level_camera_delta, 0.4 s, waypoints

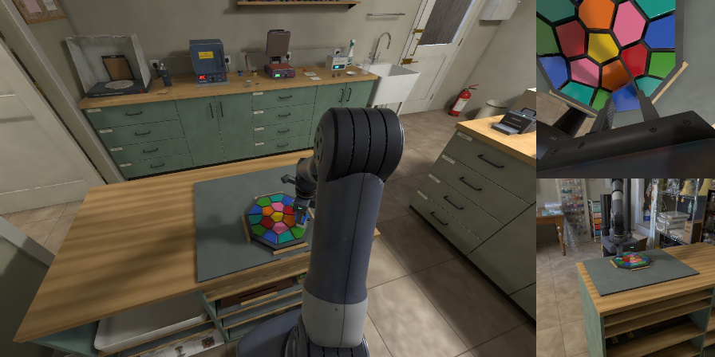R 123 612 480, -1 100 0, 40 0 92, 42. Base. Camera 1532, 0 66 75, 100 0 0

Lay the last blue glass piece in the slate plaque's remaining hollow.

R508509497499496499497 B500500500
